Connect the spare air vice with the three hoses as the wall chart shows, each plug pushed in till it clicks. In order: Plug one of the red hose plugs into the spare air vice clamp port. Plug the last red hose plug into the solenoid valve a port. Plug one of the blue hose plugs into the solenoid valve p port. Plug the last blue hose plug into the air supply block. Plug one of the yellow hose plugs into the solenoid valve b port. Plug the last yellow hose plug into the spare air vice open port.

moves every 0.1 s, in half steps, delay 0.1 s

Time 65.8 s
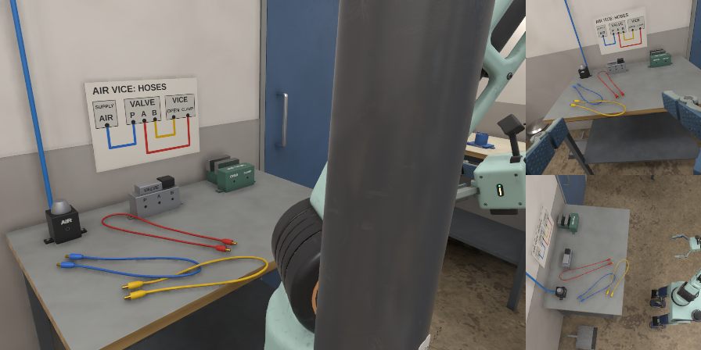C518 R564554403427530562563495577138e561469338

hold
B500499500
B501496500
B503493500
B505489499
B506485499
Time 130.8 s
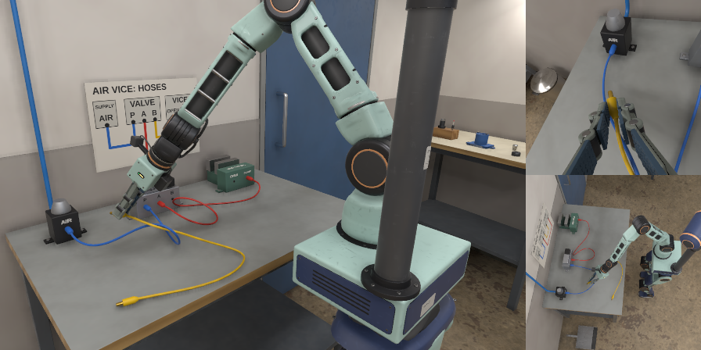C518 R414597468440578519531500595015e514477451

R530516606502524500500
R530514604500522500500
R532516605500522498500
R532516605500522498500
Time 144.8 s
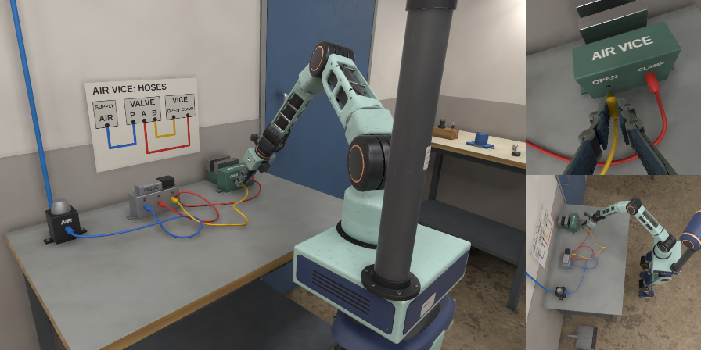C518 R482619584458578546574500567015e543506495

R489500512
R486500515
R483500519
R483500519
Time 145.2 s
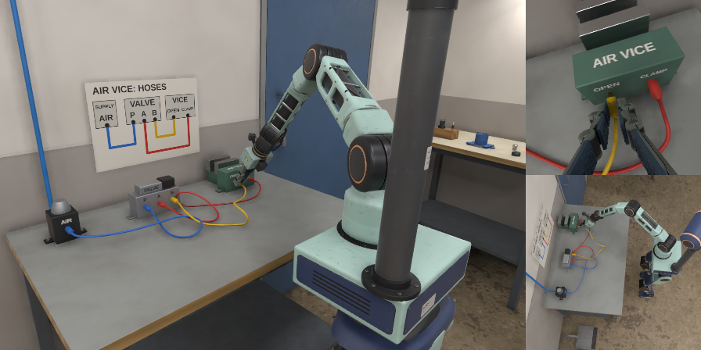C518 R480619586458578547574500567015e539507495

R484500517
R484500517
R489500510
R497500503
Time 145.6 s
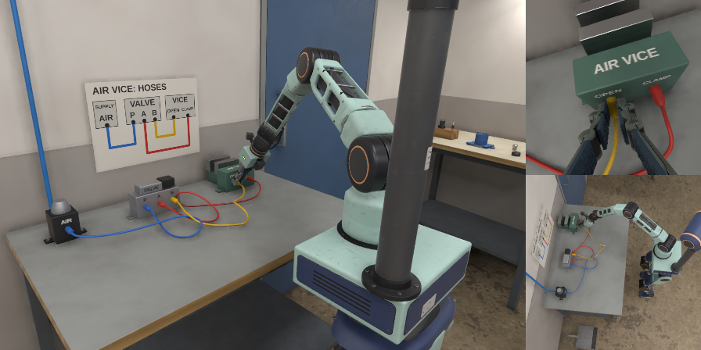C518 R478619588459579546574500567015e535508495

R505500495
hold
R505498495
hold
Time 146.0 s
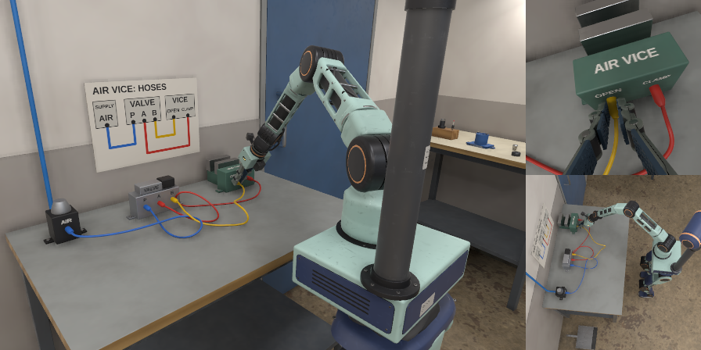C518 R478619587458577547575500567015e538508495

hold
R505498495500500500514
hold
R503498497
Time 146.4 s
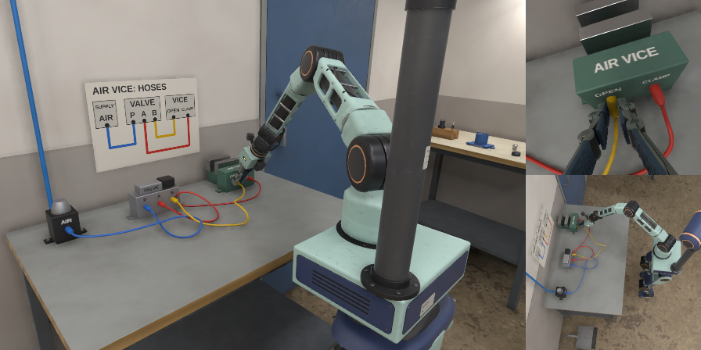C518 R479619587458578547575500567021e538508495

hold
R500496498
R505486497
R510470492
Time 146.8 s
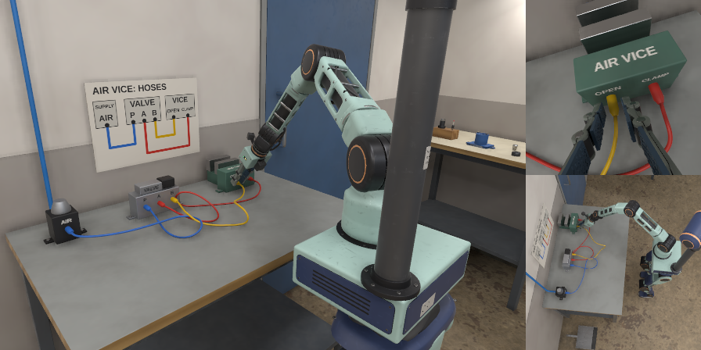C518 R479618587458578547575500567029e538507495

R514452483
R523438473500500500540
R534430463500500500540
R544430453498500500539
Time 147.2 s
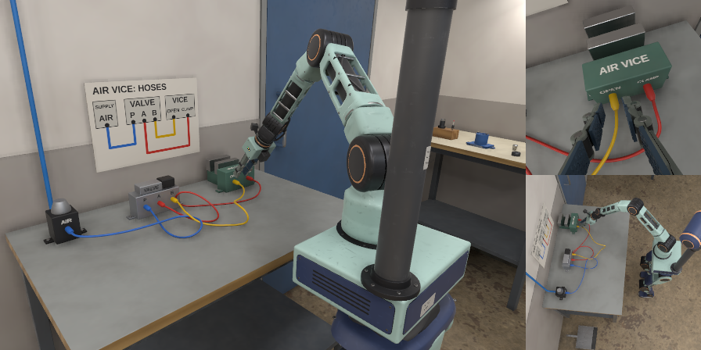C518 R483607582458577548575500567036e541498490

R550436448
R550444448
R544452453
R533464465
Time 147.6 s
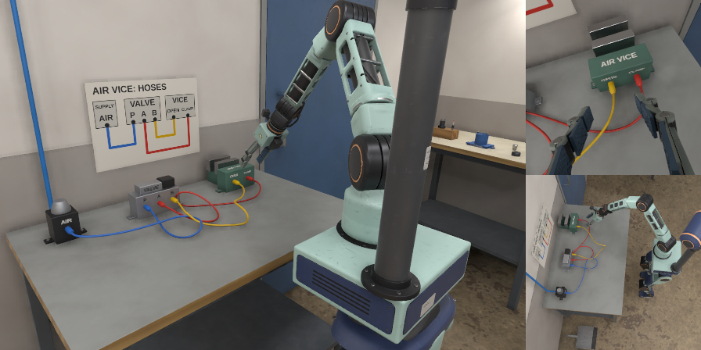C518 R494593571458577548575500566070e550483479

R522476477
R512488486
hold
hold
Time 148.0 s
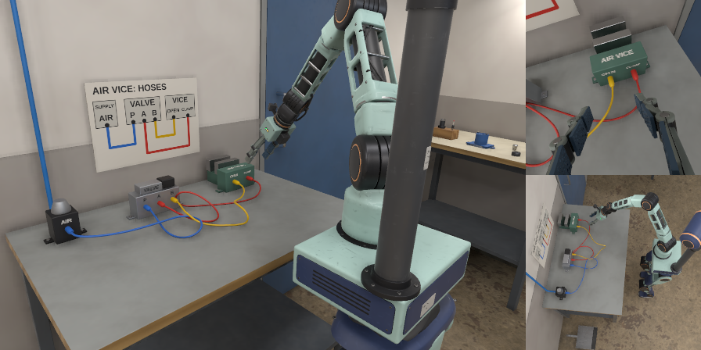C518 R498589567458578547575500566070e554478473

hold
R500500500
hold
hold
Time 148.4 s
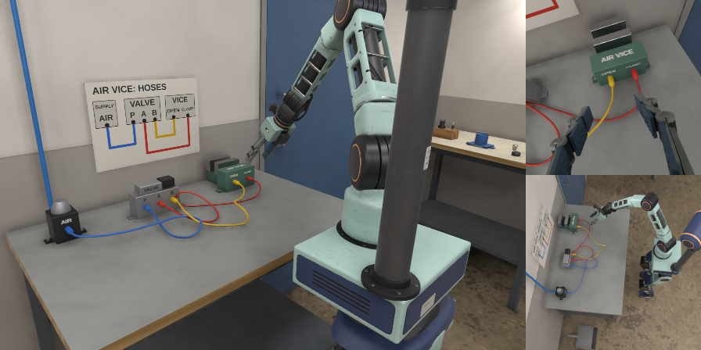C518 R498589567458578547575500566070e553478473

hold
hold
hold
hold
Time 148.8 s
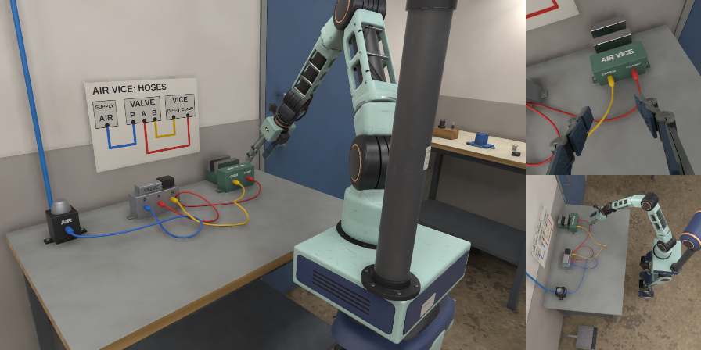C518 R498589567458578547575500566070e553478473

done
